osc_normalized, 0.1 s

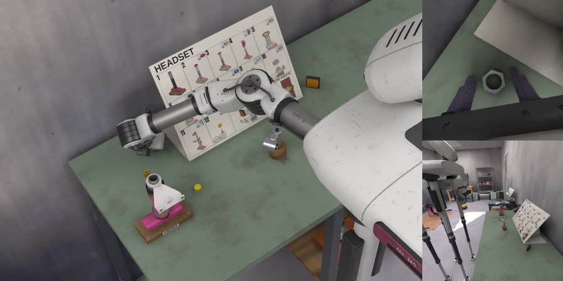R 891 206 18, 40 -40 -82, -71 -71 0, 57. Base. Camera -290 649 1398, 59 -31 -75, -56 -83 -9

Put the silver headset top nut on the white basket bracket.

[0.000, 0.000, 0.000, 0.000, 0.000, 0.000, 0.69, 0.000, 0.000, 0.000]
